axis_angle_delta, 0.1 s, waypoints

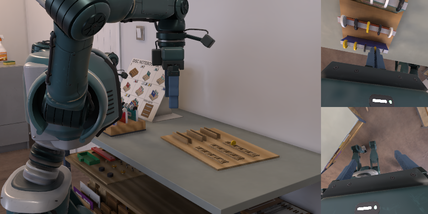R 290 -200 338, 0 0 -100, 0 -100 0, 110. L 98 637 118, -1 0 -100, 50 -86 -1, 3. Base. Camera 203 -1163 546, 6 97 -23, 100 -6 0

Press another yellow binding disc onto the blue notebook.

right position: 0.0 0.0 0.0
left position: 0.0 0.0 -1.6; gripper: 0.0
base: 0.0 0.0 0.0
